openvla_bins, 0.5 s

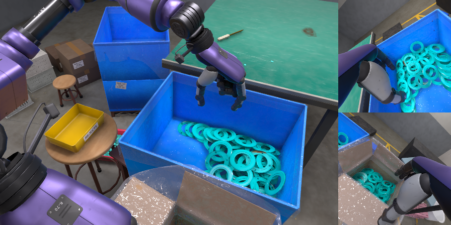R -121 282 510, 1 72 70, 91 28 -30, 168, tips 26 -18 216, 37 182 218, 7 183 219, -22 184 213, -49 181 180. L 187 -35 942, -4 71 71, -99 -14 9, 64, tips 26 -21 218, 26 -146 220, 11 -76 130, -17 -71 116, -38 -68 105. Camera 1379, -1 -72 -69

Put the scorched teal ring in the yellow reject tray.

128 128 128 128 128 128 255 128 128 128 128 128 128 128 128 128 128 128 128 128 128 128 177 160 136 127 119 118 76 128 119 128 128 137 128 127 128 128 128 129 128 128 128 128
